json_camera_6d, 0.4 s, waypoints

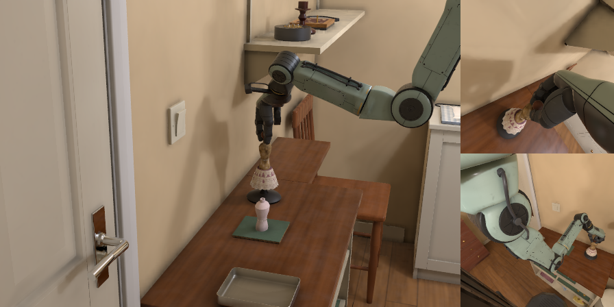R 106 -50 1760, -1 95 32, -15 -32 94, 9, tips 19 41 148, 31 70 150, 8 69 150, -13 52 67. Camera 713, 1 -95 -32
{"arm": {"position": [0.106, -0.050, 1.760], "rotation": [-0.989, 0.041, -0.144, -0.150, -0.320, 0.935], "gripper": 0.009, "thumb": [0.019, 0.041, 0.148], "index": [0.031, 0.070, 0.150], "middle": [0.008, 0.069, 0.150], "ring": [-0.013, 0.052, 0.067]}}

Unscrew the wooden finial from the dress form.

{"arm": {"position": [0.107, -0.050, 1.759], "rotation": [-0.989, 0.041, -0.143, -0.149, -0.320, 0.935], "gripper": 0.020, "thumb": [0.019, 0.035, 0.148], "index": [0.031, 0.077, 0.149], "middle": [0.008, 0.077, 0.149], "ring": [-0.013, 0.051, 0.068]}}
